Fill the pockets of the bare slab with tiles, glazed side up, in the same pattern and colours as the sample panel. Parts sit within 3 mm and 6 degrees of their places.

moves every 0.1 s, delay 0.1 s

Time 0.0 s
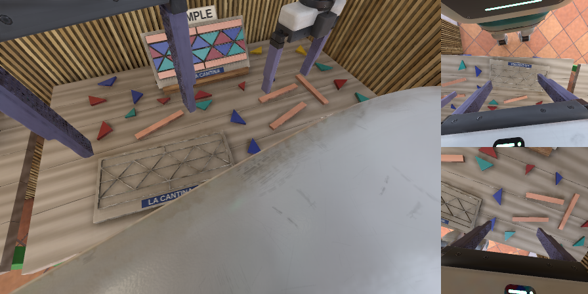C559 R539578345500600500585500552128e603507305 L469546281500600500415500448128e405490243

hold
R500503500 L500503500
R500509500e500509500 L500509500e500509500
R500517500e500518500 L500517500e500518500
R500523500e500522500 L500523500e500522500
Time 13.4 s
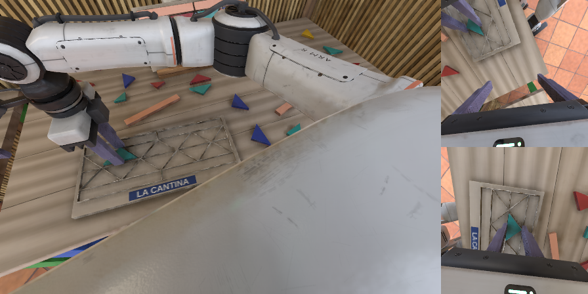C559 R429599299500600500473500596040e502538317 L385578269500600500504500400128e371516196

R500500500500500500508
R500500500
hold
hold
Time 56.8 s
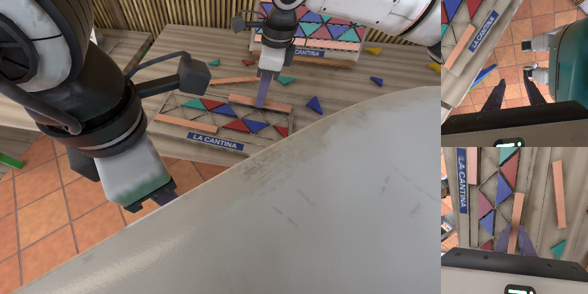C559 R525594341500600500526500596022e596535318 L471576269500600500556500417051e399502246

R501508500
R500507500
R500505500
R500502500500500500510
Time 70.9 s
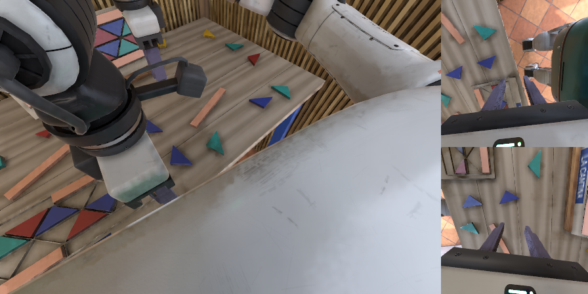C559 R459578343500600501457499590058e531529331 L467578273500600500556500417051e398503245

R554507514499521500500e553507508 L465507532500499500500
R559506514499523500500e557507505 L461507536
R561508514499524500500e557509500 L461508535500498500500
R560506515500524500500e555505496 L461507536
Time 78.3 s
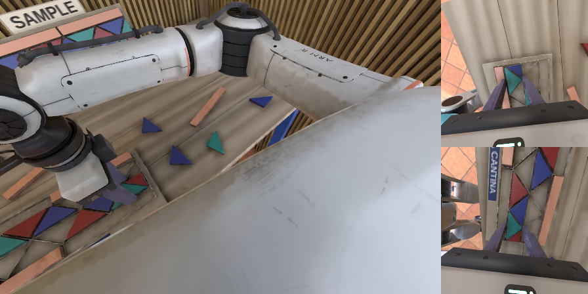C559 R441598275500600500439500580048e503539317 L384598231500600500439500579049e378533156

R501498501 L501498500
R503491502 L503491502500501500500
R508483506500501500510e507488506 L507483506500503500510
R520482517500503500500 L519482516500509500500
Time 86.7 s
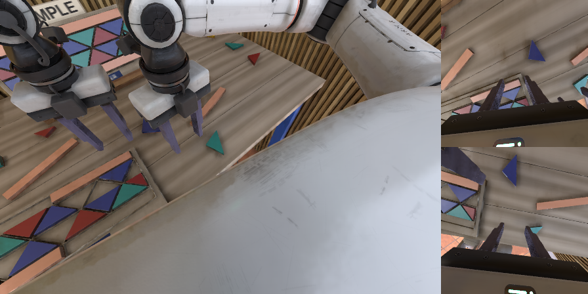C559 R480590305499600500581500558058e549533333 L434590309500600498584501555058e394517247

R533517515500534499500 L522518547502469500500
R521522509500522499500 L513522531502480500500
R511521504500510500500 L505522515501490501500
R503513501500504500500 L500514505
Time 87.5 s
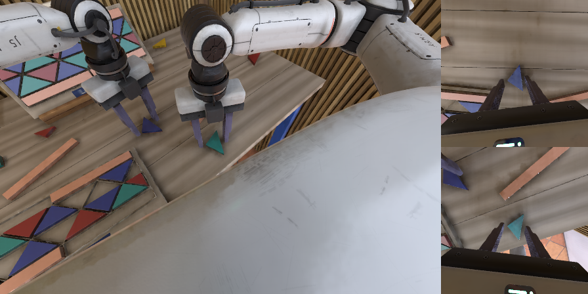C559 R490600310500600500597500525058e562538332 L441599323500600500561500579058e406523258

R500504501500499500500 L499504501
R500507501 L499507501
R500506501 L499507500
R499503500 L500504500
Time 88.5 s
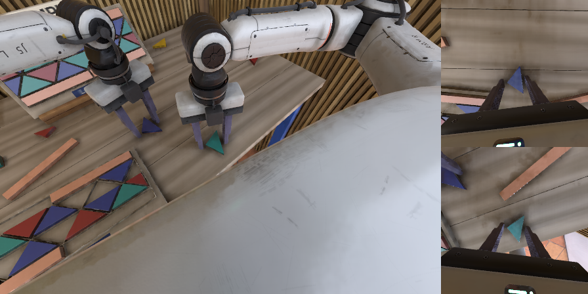C559 R490602310500600500597500526058e562539332 L441602323500600500561500579058e406524258

R500500500500500500460 L500500500500500500460
R500500500500500500490 L500500500500500500490
R500499500500500500490 L500499500500500500490
R500494500500500500490 L500494500500500500490
R500486500 L500486500
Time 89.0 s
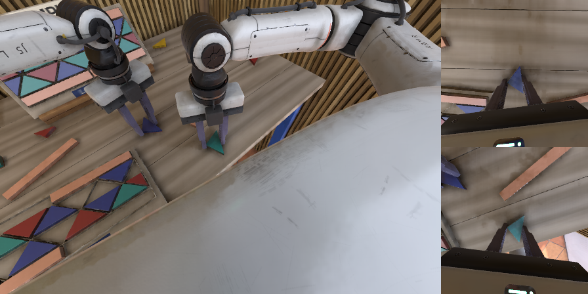C559 R490602310500600500597500526041e562539332 L441602323500600500561500579041e406523258

R500475500 L500475500
R500466500 L500465500
R500460500e496478501 L500459500e501490499
R500459500e496477500 L500459500500500500500e503479496
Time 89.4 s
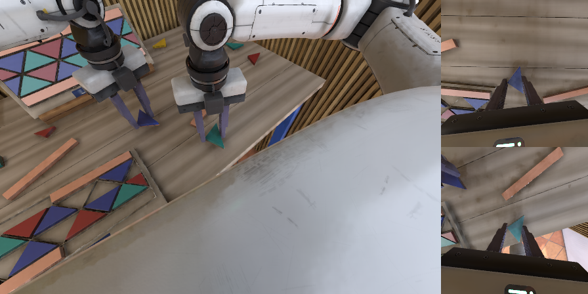C559 R490590310500600500597500526041e561532332 L441589323500600500561500579041e406518257

R500468500 L499469499
R500480500 L500479500
R500491500 L501491500
hold
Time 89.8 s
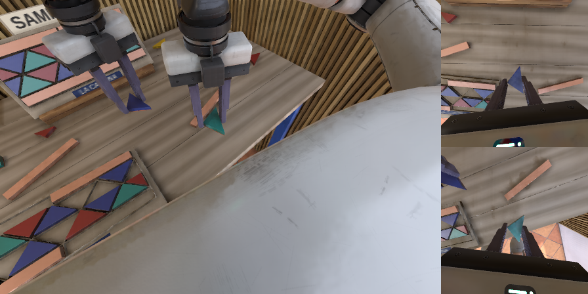C559 R490577310500600500597500526041e560527332 L441577323500600500561500579041e407512256

L500500500
hold
B500500501
B503500510
B510500525
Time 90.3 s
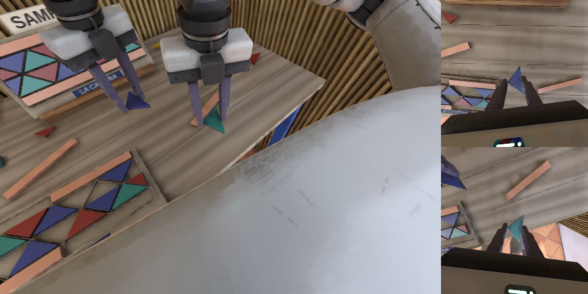C559 R490577310500600500597500526041e559527332 L441577323500600500561500579041e407512256

B517501541
R498500501 L497501501 B522501554
R498500500 L498500500 B525501563
R499500500500499500500 B526501566
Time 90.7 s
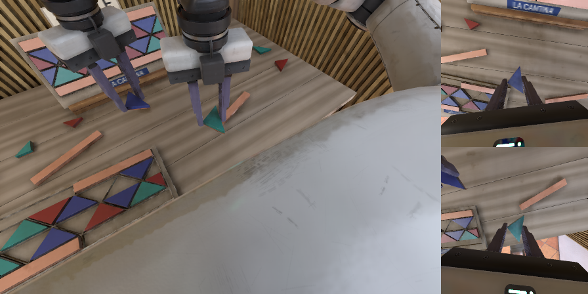C559 R490577310500600500597500526041e559527332 L441577323500600500561500579041e407512256

L500500499 B524502562
R500500500500500500500 B521502554
B516501542
L501499500 B510500525
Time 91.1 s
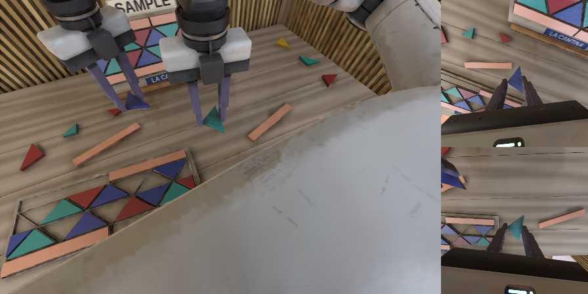C559 R490577310500600500596500527041e562527330 L441577323500600500561500579041e408512257

B503500509
R502499500 L503499500
hold
hold
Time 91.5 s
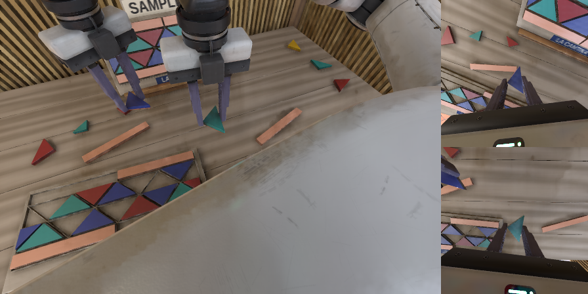C559 R490577310500600500596500527041e560527332 L441577323500600500561500579041e407512256

hold
R493502495500493500500 L494502490500496500500
R485504489500484500500 L486504479500490500500
R474507482500473500500 L475507466500484500500
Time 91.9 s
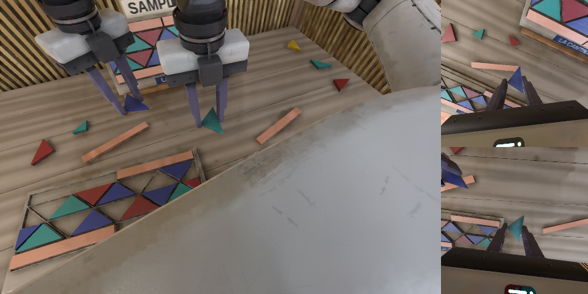C559 R488578309500600500594500534041e558527332 L439578320499600500557500582041e405511255

R466509476500464500500 L468509455499479499500
R463510474500461500500 L466510450499477499500
R463510473500461501500 L466510449499476500500
R464511474500461501500 L466510449499476500500
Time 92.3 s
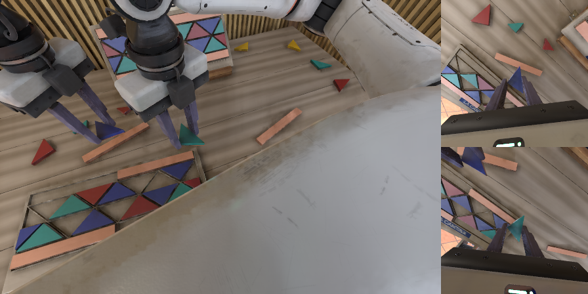C559 R471582297500600500557500582041e536530332 L424582298500600501524499597041e385511234

R464511474500461501500 L465510450499476500500
R462511474500461501500e457502486 L464511450499476500500
R463512474500461501500e460502484 L466513450498477500500e481506447
R467514477500464501500 L469515454498479500500
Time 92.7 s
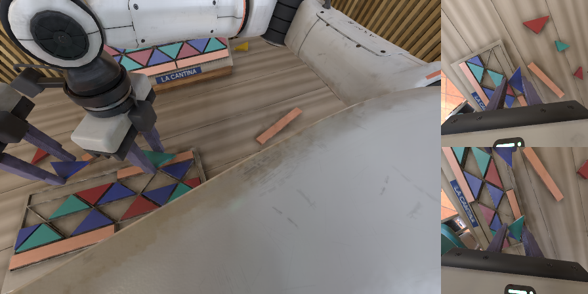C559 R455587285501600500501500600041e517531326 L409587276500600501488499599041e373513210

R473517480500470501500 L474516462499482500500
R483517488500481501500 L483516475499488500500
R491513495500491501500 L492513488499495501500
R498507499 L497507497
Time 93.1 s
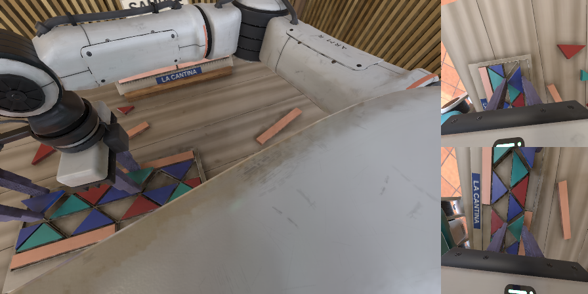C559 R447594279500600500470500595041e509535321 L401594265500600500470500595041e370518197

hold
R500499500500500500500 L500500500500500500500
hold
R500500500 L500501500
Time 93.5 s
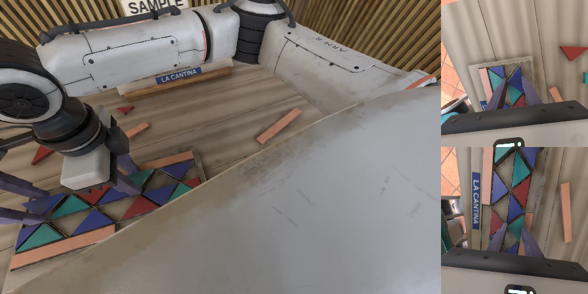C559 R447595279500600500469500595041e509535321 L401595265500600500470500595041e370518197

R500504500 L499504499500499500500
R499507500500501500500 L499506499
R499506500 L499506499
R500504500 L500505500
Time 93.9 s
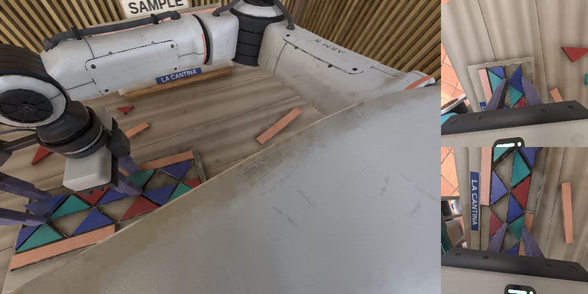C559 R446597279500600500470500595041e508536321 L400597264500600500469500595041e370519197

R501503500 L500503500
R501502500500500500510 L500501500500500500510
R500501500500500500507 L500500500500500500507
hold
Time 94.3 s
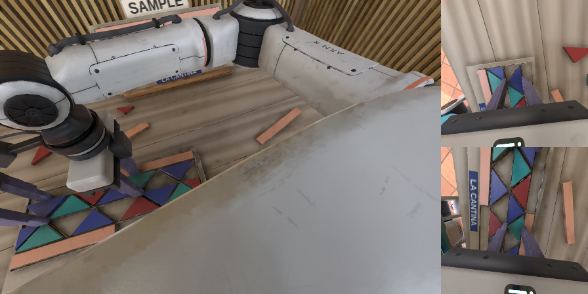C559 R447598279500600500470500595041e509537321 L401598264500600500469500595050e370519197

hold
hold
hold
R500498501 L500499501
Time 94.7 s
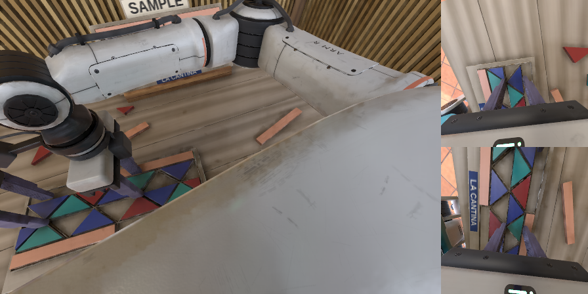C559 R446598279500600500470500595048e509537321 L401598264500600500469500595048e370519197

R503490502 L499491502500501500500
R509483505500499500491 L498482504500505500510
R525482512500497500500 L494481510500514500500
R541484521500495500500 L489485517500522500500
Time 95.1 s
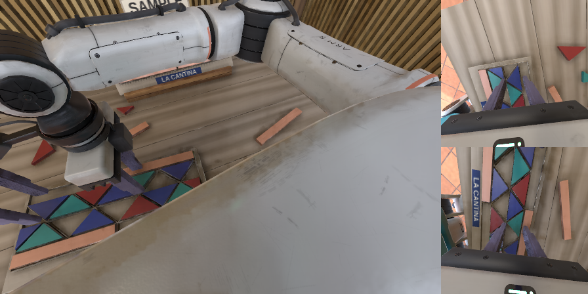C559 R452592282500600500468500595041e514534324 L399592267500600500479500598049e371518198

R553490527500493500500 L487490523500528500500e503494516
R560496530500492499500 L485495525500532500500
R563499531500492499500e570501514 L484498526500534500500
R564500532500492499500e576500507 L483500527500535500500
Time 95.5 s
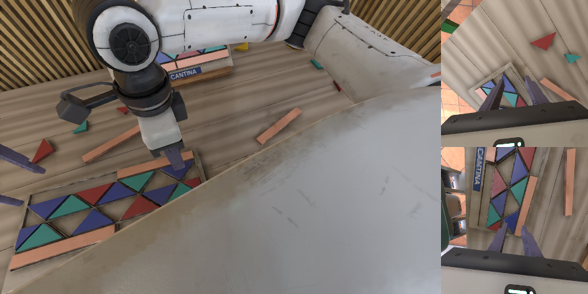C559 R477589295499600500458499591039e541534332 L393588277500600499525501597058e372516205

R564500532500492499500e577501498 L483501527501535500500
R563500531500492499500e578500489 L484500527501534500500
R563501531500492499500 L483501526501534501500
R563501532500492499500 L483501526501534501500
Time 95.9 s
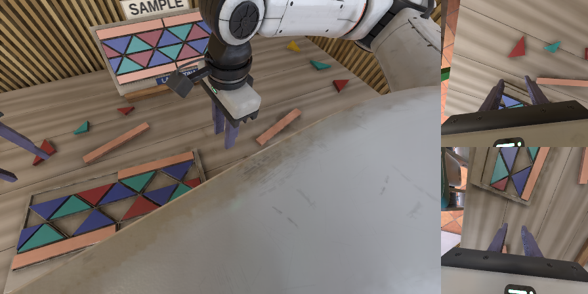C559 R504590309499600500447499585039e577536328 L385590289500600500571500571058e374518215

R563502532500492499500 L484502526500534500500
R562504531500492499500 L484504526500534500500
R557511528500493499500 L485510524501531500500
R548517524500495499500 L487517520501526500500
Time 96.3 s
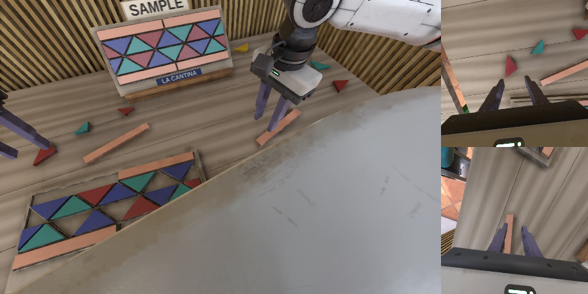C559 R528592321499600500438499579039e600535314 L379592299500600499594500533058e376520223

R531521516500496499500 L492522513501517501500
R515521508501498499500 L496522507501508501500
R505513503 L498514502501503501500
hold
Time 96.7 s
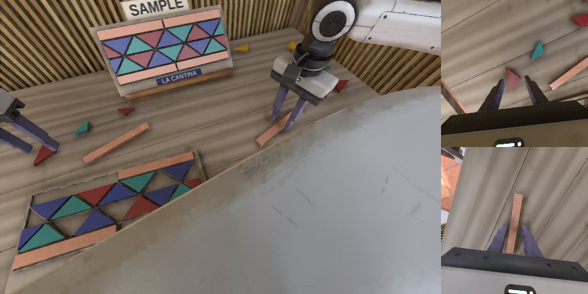C559 R540601327500600500435500576039e611534302 L376601304500600500599500512058e379526229

R500500500
hold
R500501500 L500500501
R500504499 L500504501
R500507499 L501507500
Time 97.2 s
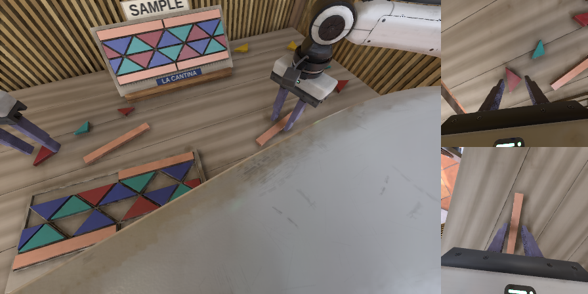C559 R540601327500600500435499576039e611534302 L376601304500600500599500512058e378526229

R500506499 L500506499
R500504500500500500461 L500503499500500500460
L500502500500500500460
L500501500500500500460
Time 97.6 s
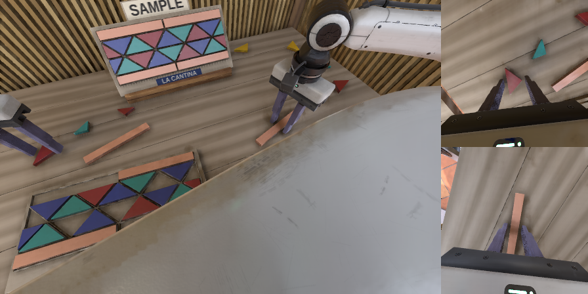C559 R540603327500600500435500576038e611534302 L376603304500600500599500512058e378527229

hold
L500500500500500500460
hold
R499497499 L500497500
R497486497 L502486498500501500500
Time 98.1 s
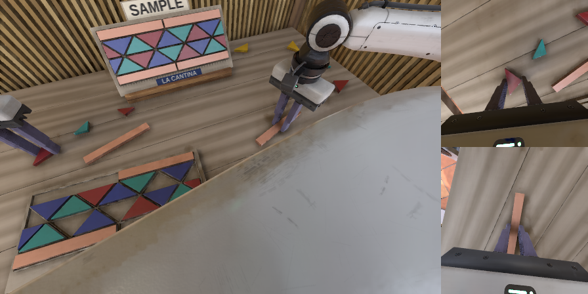C559 R540603326500600500435500576022e611534303 L376603304500600500599500512041e378527229

R493474494500501500500 L504474495500504500500
R481472483500503500500 L510471488500511500500
R467476472499505500500 L517476480499517499500
R456485464499507499500 L522486474499522499500
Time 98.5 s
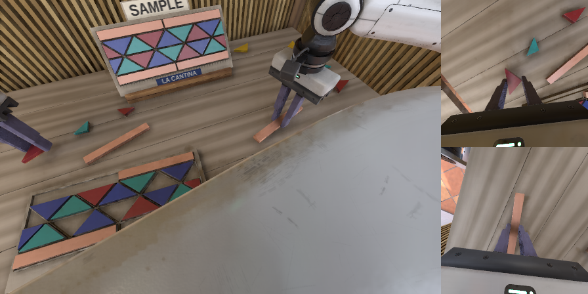C559 R533593321499600501437499578022e605535309 L379593300499600501600501500041e376522223

R451493459499508499500 L525493470499526499500
R450498457500508500500e438506542 L526498468499527499500
R450500457500508501500e431502536 L527499468500527499500e493498477
R449500457499508501500e424502529 L527500468499527499500
